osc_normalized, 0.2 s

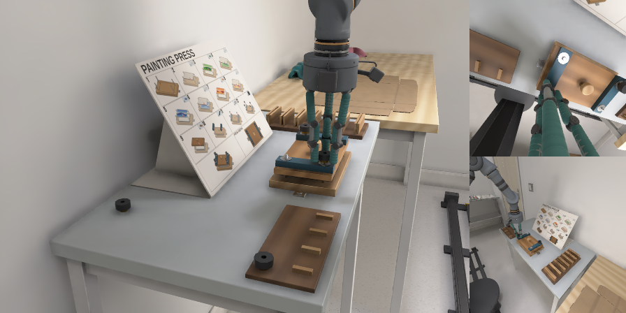R 524 -118 81, 1 0 -100, 91 -41 1, 27. Base. Camera 386 721 416, 34 -86 -37, -93 -36 -2

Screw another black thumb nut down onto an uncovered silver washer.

[0.002, -0.002, -0.002, -0.003, 0.001, -0.666, 1.00, 0.000, 0.000, 0.000]
